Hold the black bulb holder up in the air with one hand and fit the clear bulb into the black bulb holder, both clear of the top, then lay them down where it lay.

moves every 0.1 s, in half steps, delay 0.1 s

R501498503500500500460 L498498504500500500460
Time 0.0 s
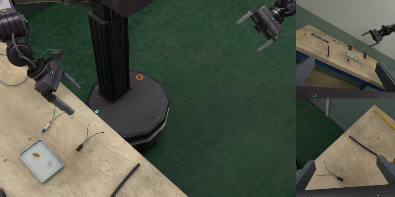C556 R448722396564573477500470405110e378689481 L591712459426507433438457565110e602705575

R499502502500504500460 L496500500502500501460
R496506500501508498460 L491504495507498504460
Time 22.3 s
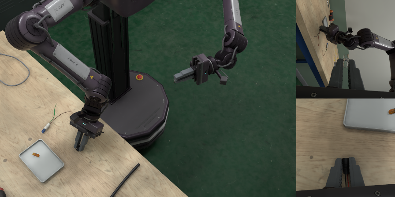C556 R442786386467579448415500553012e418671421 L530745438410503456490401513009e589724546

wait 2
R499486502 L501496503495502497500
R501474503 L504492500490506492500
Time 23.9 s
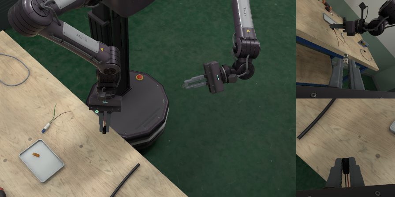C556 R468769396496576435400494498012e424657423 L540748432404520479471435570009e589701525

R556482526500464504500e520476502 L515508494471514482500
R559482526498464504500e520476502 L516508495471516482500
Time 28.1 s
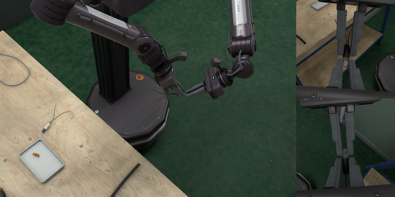C556 R537751425557581484502479402012e441646423 L541752425419557487499521598009e582681514

L482496504
L484496505
L491496504
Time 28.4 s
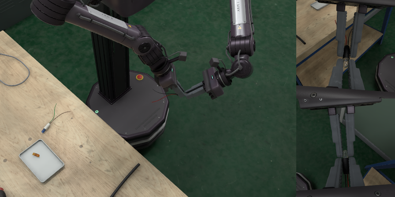C556 R537751425556581483502479402012e441646423 L541752425419558487499521598009e582681514

L500496504
L507498504
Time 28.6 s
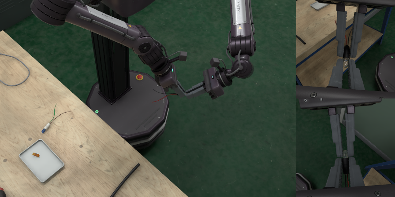C556 R537751425557581484502479402012e441646423 L541752425419557488500521598009e582681514

L510498503
L507500504
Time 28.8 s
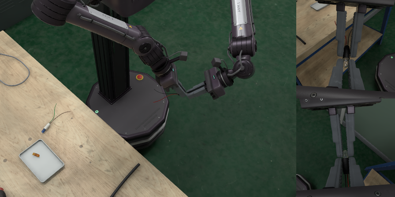C556 R538751425558580484501479402012e441646423 L542752425418557488500521598009e581681514

hold
L504498505
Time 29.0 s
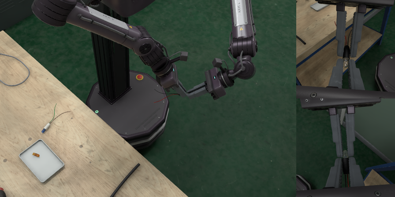C556 R539751425558580484502479402012e441647422 L542752425418556488500521598009e581682514

hold
L503498504
L500498504
L498498504500500500515
hold
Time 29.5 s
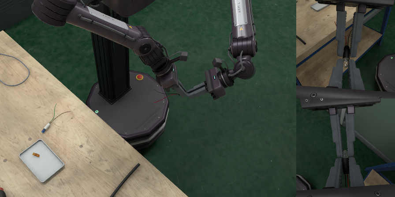C556 R538751425558580484502479402012e441647422 L542752425418556488500521598009e581682514

hold
hold
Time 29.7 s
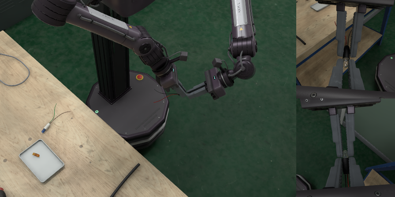C556 R538751425558580484502479402012e441647422 L542752425418556488500521598009e581682514

L500498504
hold
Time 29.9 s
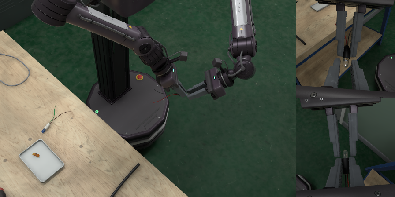C556 R538751425558580484502479402012e441647422 L542752425418556488500521598024e581682514

hold
L507496504
L516494504
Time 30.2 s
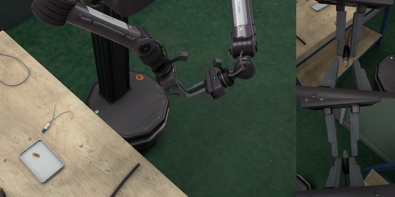C556 R538751425558580484502479402012e441646422 L542752425418556488500521598024e581682514

R496498503500502500500 L530492507
R493500501500504500500 L539488512500500500540
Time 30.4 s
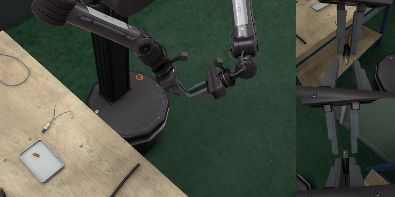C556 R538751425558580484501479402012e441646422 L545752425418556488500521598024e582682514

R481504494501512498500 L547482523500500500540
R466508488501522498500 L550480539500500500540
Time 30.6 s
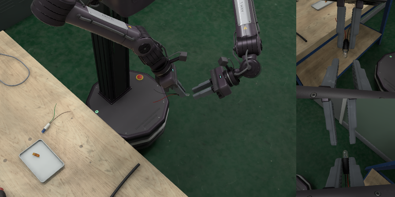C556 R537751425557580482499479402012e440647422 L549750426418556488500520598024e584681516

R452510483500530496500 L551476557498500499540
R446510482500534496500 L550470571500500500540
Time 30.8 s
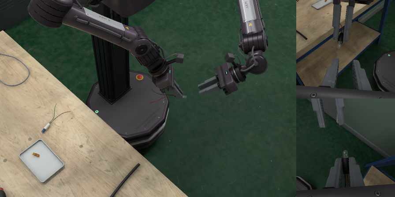C556 R534752423557580479492480402012e438648422 L554749429418556488500520598024e585679518

R443512480500536496500 L551470574500500500540
R442514477500538496500 L551470574500500500540
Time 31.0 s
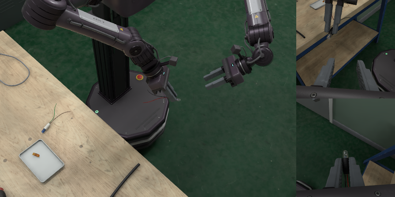C556 R527754420554578470476481405012e431651422 L561745439418556488500521598054e592672528

R440514476502538496500 L551470574500502500540
R440514476502538496500 L551472574500502500540
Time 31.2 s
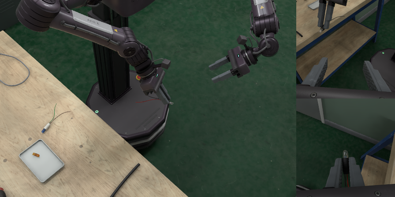C556 R520756418551578463462482409012e427654423 L567742447418557487499521598065e595668535

R441514479502536496500 L547472572502500501538
R439514478499536497500 L546474566
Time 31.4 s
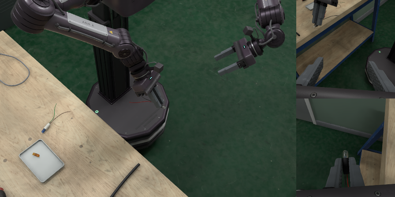C556 R514757415546577457449484416012e423656423 L572739454418557487500521598094e597664541

R439512478499538497500 L534480551
R442514477502538496500 L521488532
